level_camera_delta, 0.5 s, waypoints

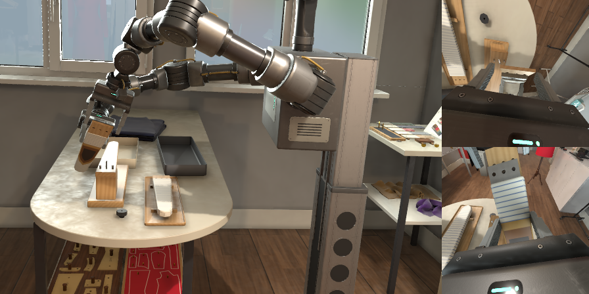R -377 422 1590, 9 39 -91, -93 -30 -23, 60. L -326 345 1495, -33 94 9, -94 -32 -14, 84. Base. Camera 614, 1 25 97, 100 -6 0

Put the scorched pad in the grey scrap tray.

R502495527532505498488 L500500500500500500500 B500500500
